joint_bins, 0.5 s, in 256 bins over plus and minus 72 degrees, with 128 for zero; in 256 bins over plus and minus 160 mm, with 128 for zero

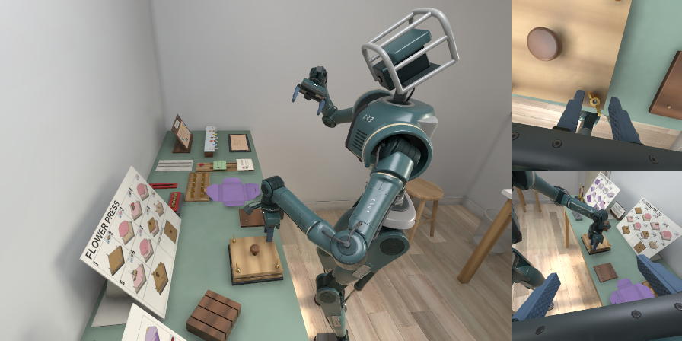R joints 43 49 -4 129 -65 85 -40, 338 -141 431, 11 87 -47, 92 9 39, 110. L joints 27 50 -39 111 -124 98 63, 394 275 65, 0 1 -100, 37 -93 -1, 36. Torso joints 447. Base. Camera 300 993 754, 18 -84 -51, -97 -24 5

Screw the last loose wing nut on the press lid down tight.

128 128 128 128 128 128 128 255 125 127 130 127 126 128 143 84 128 128 128 128
